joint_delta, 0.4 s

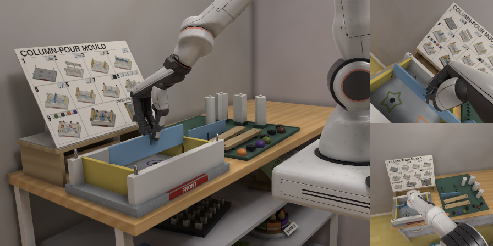R joints -23 0 131 -40 17 43, 535 192 136, 1 1 -100, 99 14 1, 0, tips 21 55 177, 30 77 179, 5 76 177, -17 72 173, -39 74 155. Torso joints 572. Base. Camera -218 1007 426, 60 -77 -23, -79 -61 -4

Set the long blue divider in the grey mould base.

R500540516334452695499t500516495i499489497m500498499r500497499l500500500 B500500500
